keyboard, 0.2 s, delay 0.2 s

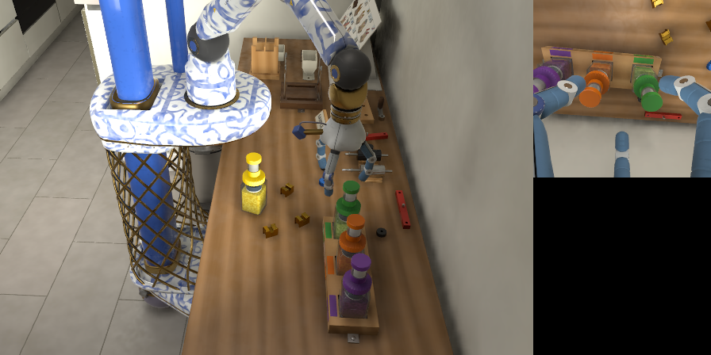R 161 689 850, 1 100 -1, 46 0 89, 89, tips 0 -52 147, 46 27 146, -45 26 147. Base. Camera 943, 1 63 77, 100 -1 0

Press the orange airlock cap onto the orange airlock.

> a6 r4 w10
